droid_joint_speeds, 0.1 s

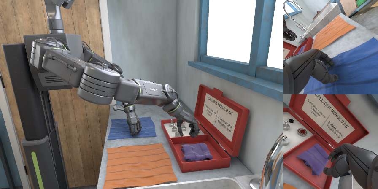R joints 72 51 -96 94 42 -49 64, 582 -242 126, -1 0 -100, 100 0 -1, 26, tips 13 20 104, 18 59 105, 4 59 105, -11 59 102, -23 61 92. L joints 50 38 -97 106 42 -35 9, 360 22 12, 0 1 -100, -30 96 1, 28, tips 11 -16 105, 18 -57 105, 4 -57 105, -11 -53 102, -24 -55 92. Torso joints 816. Base. Camera 348 -926 514, 8 96 -28, 99 -9 -5

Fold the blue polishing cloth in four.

[0.00, 0.00, 0.00, 0.00, 0.00, 0.00, 0.00, 0.68, 0.000, 0.000, 0.000, 0.000, 0.000, 0.000, 0.000, 0.000, 0.000, 0.000, 0.000, 0.000, 0.000, 0.000, 0.000, -0.07, -0.30, 0.08, -0.13, -0.12, -0.17, 0.14, 0.67, 0.000, 0.000, 0.000, 0.000, 0.000, 0.000, 0.000, 0.000, 0.000, 0.000, 0.000, 0.000, 0.000, 0.000, 0.000, 0.000, 0.000, 0.000, 0.00]
